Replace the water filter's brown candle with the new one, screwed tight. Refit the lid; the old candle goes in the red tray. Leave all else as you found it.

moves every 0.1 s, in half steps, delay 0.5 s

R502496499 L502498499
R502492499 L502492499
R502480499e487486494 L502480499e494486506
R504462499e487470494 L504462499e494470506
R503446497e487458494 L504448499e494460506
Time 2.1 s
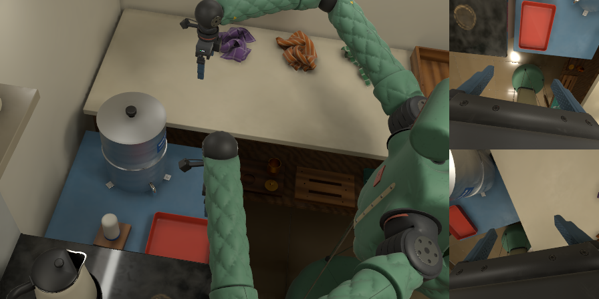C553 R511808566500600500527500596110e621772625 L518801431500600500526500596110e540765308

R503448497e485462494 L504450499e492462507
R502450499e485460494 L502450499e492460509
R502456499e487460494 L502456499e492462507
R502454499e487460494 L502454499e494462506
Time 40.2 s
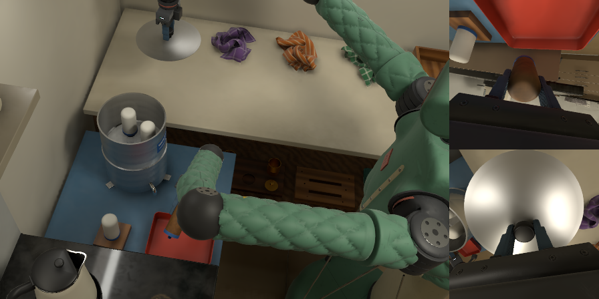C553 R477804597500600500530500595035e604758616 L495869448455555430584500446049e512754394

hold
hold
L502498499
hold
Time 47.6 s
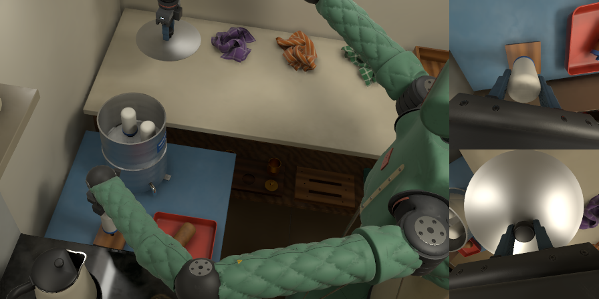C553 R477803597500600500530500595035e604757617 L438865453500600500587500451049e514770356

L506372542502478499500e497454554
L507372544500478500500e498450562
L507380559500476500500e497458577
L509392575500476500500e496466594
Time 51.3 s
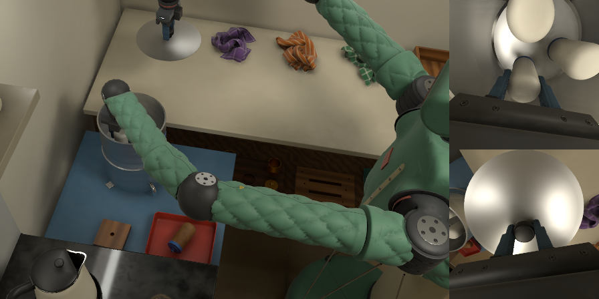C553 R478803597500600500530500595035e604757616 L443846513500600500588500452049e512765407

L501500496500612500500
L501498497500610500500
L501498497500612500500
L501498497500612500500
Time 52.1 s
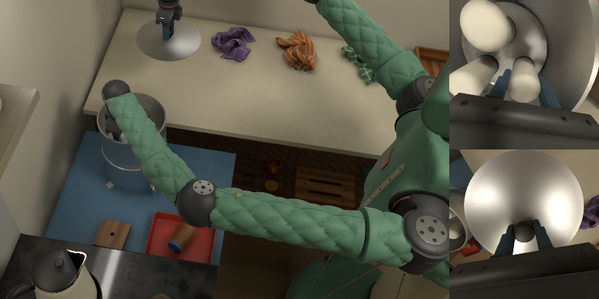C553 R477804597500600500530500595035e604757616 L444846513500600500448500414049e511770406

L499498498500614500500
L500498500500614500500
L500498500500614500500
L502498499500614500500
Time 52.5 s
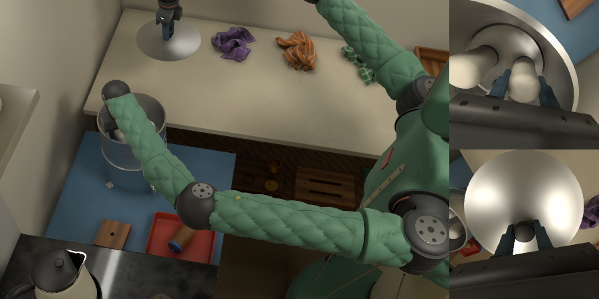C553 R478803597500600500530500595035e604757616 L443846513500600500403500477049e511771405

L502498499500612500500
L502498499500614500500e503518535
L502498499500614500500
L502498499500614500500
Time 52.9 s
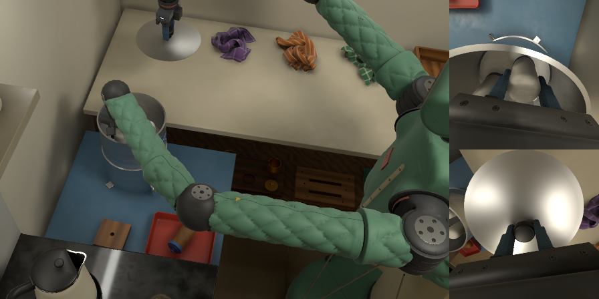C553 R477804597500600500530500595035e604757616 L443846513500600500416500555049e511773405

L502498499500614500500
L504498499500612500500
L504498499500606500500
L504498499500568500500
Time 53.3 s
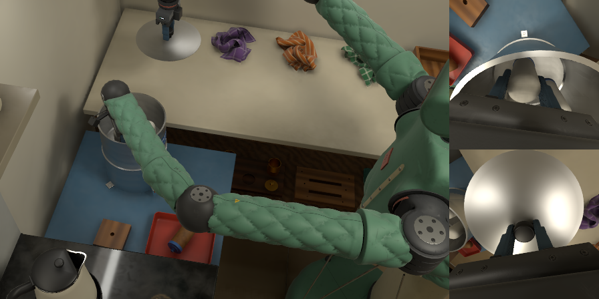C553 R477803597500600500530500595035e604757616 L443846513500600500481500598049e511773405

L503498497500526500500
hold
hold
L503496497
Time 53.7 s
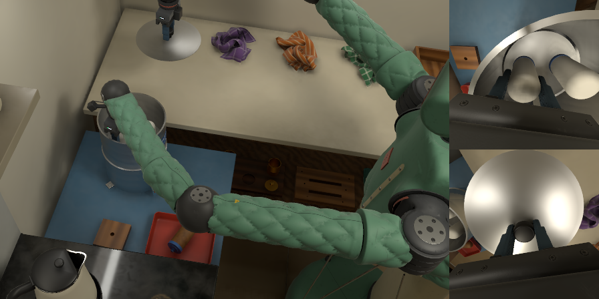C553 R477804597500600500530500595035e604757616 L443846513500600500558500582049e511775405

hold
hold
hold
hold
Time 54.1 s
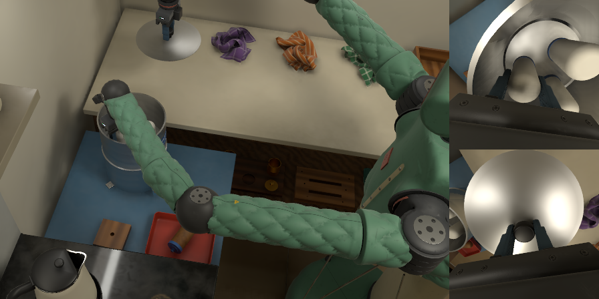C553 R477804597500600500530500595035e604757617 L443846513500600500573500568049e511775405

hold
hold
hold
L503494497500500500510
L503496497
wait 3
L501498497500472500500
L501500497500430500500
L501500497500398500500
L501498497500388500500
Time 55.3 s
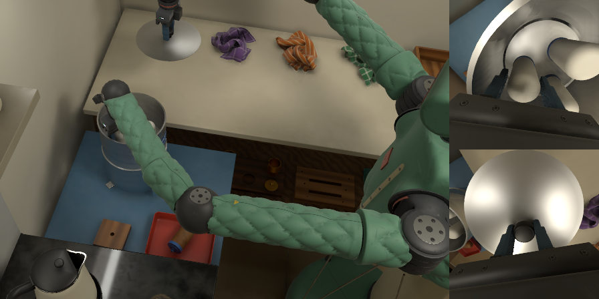C553 R478803597500600500530500595035e604757617 L443846513500600500573500568059e511775405

L501496497500388500500
L503496497501388502500
L503496497501388502500
L503496497500386500500
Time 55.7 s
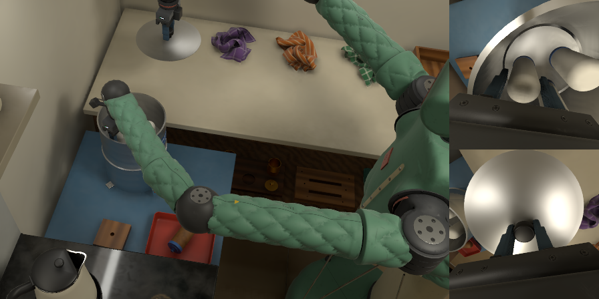C553 R477804597500600500530500595035e604757616 L443846513500600500538500592059e511775405

L503496497500388500500e503508533
L503496497500386500500
L501496497500386500500
L503498497500388500500
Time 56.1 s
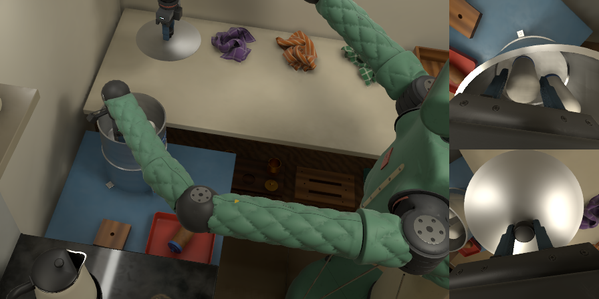C553 R478803597500600500530500595035e604757617 L443846513499600500460500592059e511774405

L503496497501388502500
Re480508486 L501494497501388502500e503506528
L501496497500386500500
L503496497500386500500
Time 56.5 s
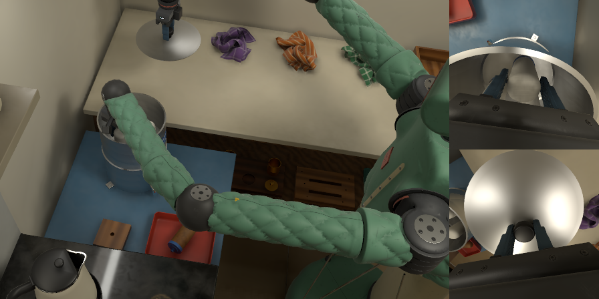C553 R478804597500600500530500595035e604756617 L443846513500600499406500534059e511773406

L503496497500390500500
L501496497501388502500
L501496497500386500500
L503496497500388500500e505506532
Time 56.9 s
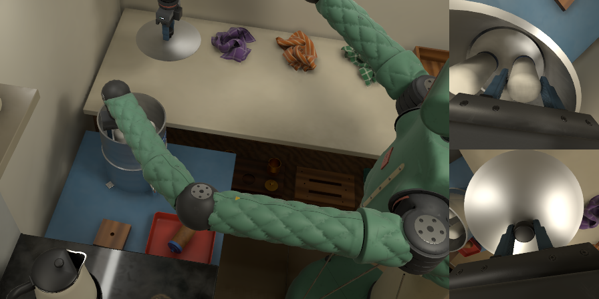C553 R478804597500600500530500595035e604757616 L443846513500600499410500456059e511772406

L503496497500384500500
L503496497501388502500
L503498497500414500500
L503498497500460500500
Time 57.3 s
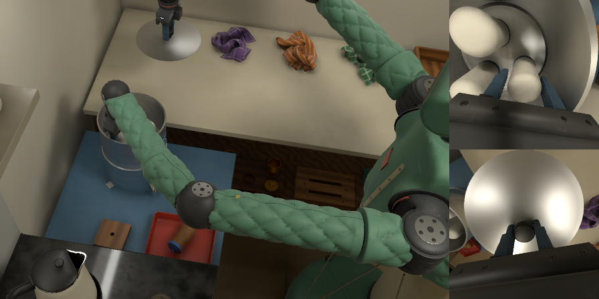C553 R477803597500600500530500595035e604756616 L443846513500600500468500405059e511771406

hold
L501496497500500500460
L501496497500500500460
L503496497500500500460
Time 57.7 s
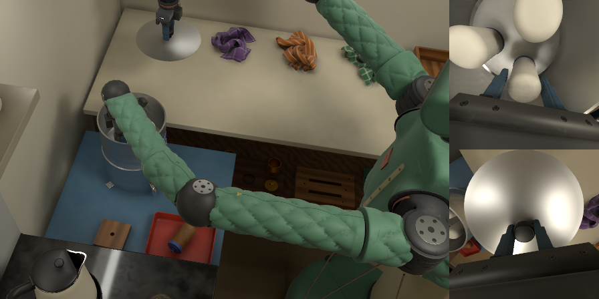C553 R478803597500600500530500595035e604756616 L443846513500600500542500409059e512768406

L503496497500500500460
L503496497500500500490
L503496497500528500490
L503496497500572500490
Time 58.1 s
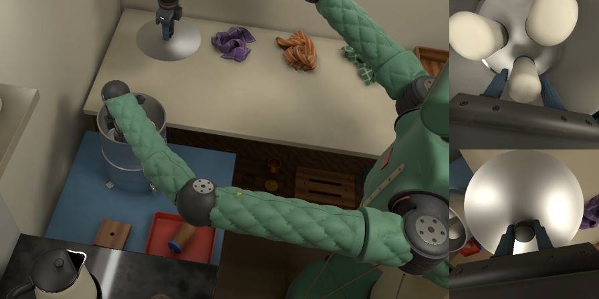C553 R477804597500600500530500595035e604756616 L443846513500600500546500411050e512768406

L503496497500602500500
L503496497500610500500
L503496497500612500500
L503496497500612500500
L503496497500612500500
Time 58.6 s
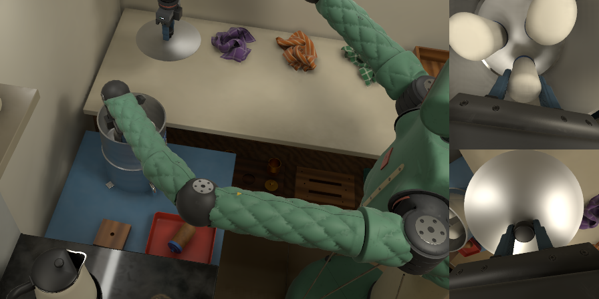C553 R477804597500600500530500595035e604756616 L443846513500600500534500406049e511769406

L503496497500614500500
L503496497500614500500e503522528
L503496497500610500500
L503496497500612500500
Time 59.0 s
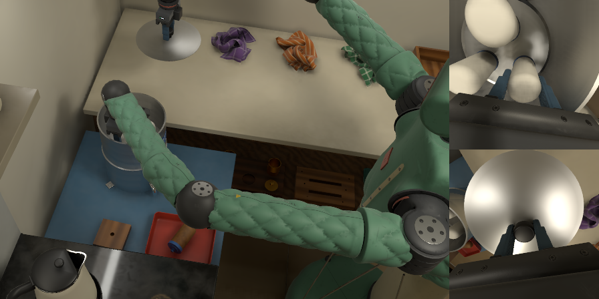C553 R477804597500600500530500595035e604756617 L443846513500600500458500409049e511771406

L503496497500612500500
L501496497500614500500
L501496497500612500500
L501496497500610500500
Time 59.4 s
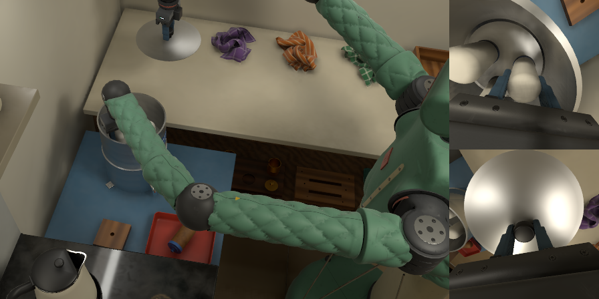C553 R477803597500600500530500595035e604756617 L443846513500600500405500468049e511772405

L501496497500612500500
L501496496500614500500
L501496497500614500500
L501496497500614500500e504512530
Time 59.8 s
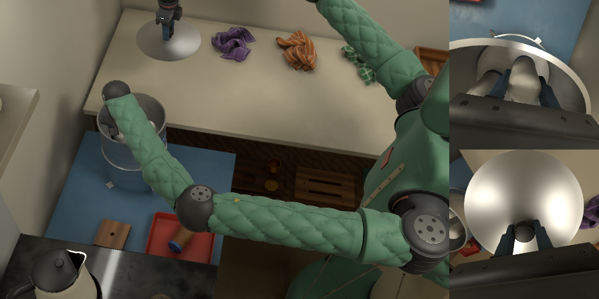C553 R478803597500600500530500595035e604756617 L443847513500600500411500546049e511774405

L501496497500612500500
L501496497500612500500
L501496497500612500510
L501496497500584500500
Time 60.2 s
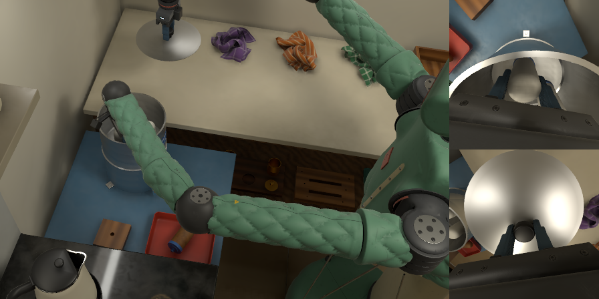C553 R478803597500600500530500595035e604756616 L443847513500600500471500596049e511775405

L501496497500544500500
hold
hold
hold
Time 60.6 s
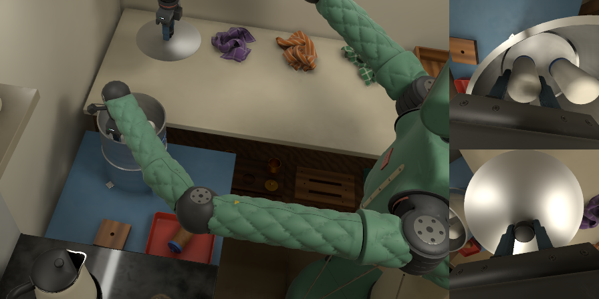C553 R477803597500600500530500595035e604756616 L443847513500600500548500588049e511775405

L503498497500454500500
L503498497500410500500
L501496497500388500500
L501494497500386500500
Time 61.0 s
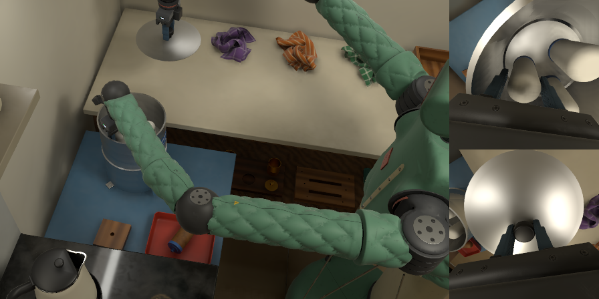C553 R477804597500600500530500595035e604756616 L443847513500600500571500570059e511776405

L503496497500386500500
L503496497500386500500
L501496497500388500500
L501496497500388500500e504506530
